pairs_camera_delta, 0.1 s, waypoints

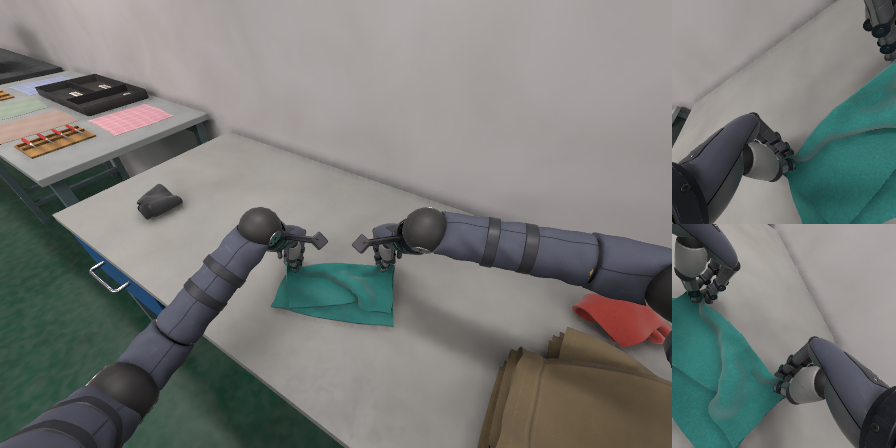R 105 89 670, 0 74 67, -23 -65 72, 2, tips 15 36 125, 20 53 126, 4 52 127, -12 47 121, -27 49 110. L -95 95 708, -1 77 64, -23 62 -75, 2, tips 16 -33 126, 21 -51 126, 5 -50 127, -13 -47 122, -28 -49 109. Base. Head 0 42. Camera 1388, 0 -74 -67

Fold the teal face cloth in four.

R: position x=+0 y=-4 z=-5 rotation rx=-0.1 ry=+0.0 rz=+0.1 grip=-2 thumb thumb_x=+2 thumb_y=+21 thumb_z=-8 index index_x=-1 index_y=-13 index_z=-5 middle middle_x=+1 middle_y=-8 middle_z=-4 ring ring_x=+0 ring_y=+0 ring_z=+0 little little_x=+0 little_y=+1 little_z=+0 | L: position x=-4 y=-9 z=-16 rotation rx=+0.0 ry=-0.1 rz=+0.0 grip=-2 thumb thumb_x=+1 thumb_y=-22 thumb_z=-8 index index_x=-1 index_y=+10 index_z=-4 middle middle_x=+0 middle_y=+6 middle_z=-3 ring ring_x=+0 ring_y=-1 ring_z=+0 little little_x=+0 little_y=+0 little_z=+0 | base forward=+0 left=+0 turn_left=+0.1
